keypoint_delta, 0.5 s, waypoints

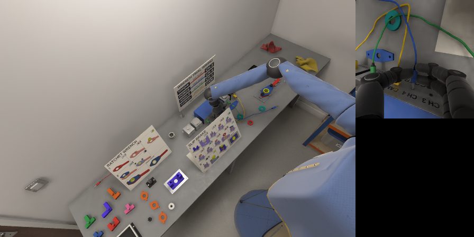R 164 1404 879, 27 95 16, -66 30 -69, 3, tips 0 -14 158, 15 10 159, -15 13 160. Base. Camera 2245, -12 85 52, 99 14 0

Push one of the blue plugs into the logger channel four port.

R492498508496502497502499504t500517489i500486492m500484491 B500501500
